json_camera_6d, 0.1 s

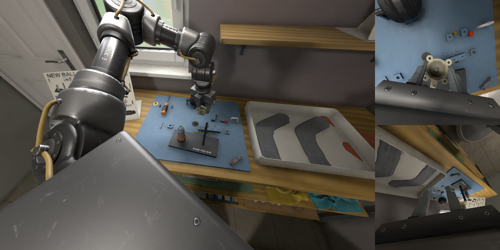R 504 92 318, -38 23 90, -73 52 -44, 38. L 81 -84 640, 11 57 82, 77 47 -43, 47. Base. Head 41 50. Camera 1400, 0 -65 -76
{"right": {"position": [0.504, 0.092, 0.318], "rotation": [0.567, 0.823, 0.031, -0.730, 0.519, -0.445], "gripper": 0.038}, "left": {"position": [0.081, -0.084, 0.640], "rotation": [0.627, -0.677, 0.385, 0.771, 0.471, -0.427], "gripper": 0.047}, "base": [0.000, 0.000, 0.000], "head": [0.709, 0.865]}

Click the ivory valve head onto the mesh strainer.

{"right": {"position": [0.504, 0.092, 0.318], "rotation": [0.567, 0.823, 0.030, -0.730, 0.519, -0.444], "gripper": 0.038}, "left": {"position": [0.065, -0.077, 0.626], "rotation": [0.740, -0.600, 0.305, 0.656, 0.540, -0.527], "gripper": 0.038}, "base": [0.000, 0.000, 0.000], "head": [0.707, 0.865]}
